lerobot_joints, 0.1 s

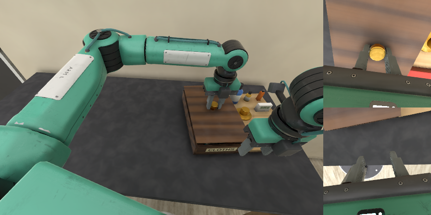R joints 97 44 -81 136 -81 94 -110, 390 -139 158, 8 5 -100, 38 -93 -2, 52. L joints 96 14 -93 89 96 -88 96, 584 -28 104, 0 0 -100, 37 -93 1, 31. Torso joints 523. Base. Head 20 46. Camera 132 27 515, 65 24 -72, 34 -94 0
{"right_j1.pos": 97.2, "right_j2.pos": 44.4, "right_j3.pos": -80.9, "right_j4.pos": 136.0, "right_j5.pos": -80.9, "right_j6.pos": 93.5, "right_j7.pos": -109.9, "right_grip.pos": 48, "left_j1.pos": 96.1, "left_j2.pos": 13.7, "left_j3.pos": -93.3, "left_j4.pos": 88.6, "left_j5.pos": 95.5, "left_j6.pos": -87.9, "left_j7.pos": 96.3, "left_grip.pos": 28, "t1.pos": 523.1, "forward.pos": 0.0, "left.pos": 0.0, "turn_left.pos": 0.0, "pan.pos": 20.1, "tilt.pos": 45.8}

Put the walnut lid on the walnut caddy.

{"right_j1.pos": 97.2, "right_j2.pos": 44.5, "right_j3.pos": -80.9, "right_j4.pos": 136.0, "right_j5.pos": -80.9, "right_j6.pos": 93.5, "right_j7.pos": -109.9, "right_grip.pos": 48, "left_j1.pos": 95.9, "left_j2.pos": 13.7, "left_j3.pos": -93.3, "left_j4.pos": 88.6, "left_j5.pos": 95.4, "left_j6.pos": -87.8, "left_j7.pos": 96.3, "left_grip.pos": 19, "t1.pos": 523.2, "forward.pos": 0.0, "left.pos": 0.1, "turn_left.pos": 0.0, "pan.pos": 20.1, "tilt.pos": 45.8}
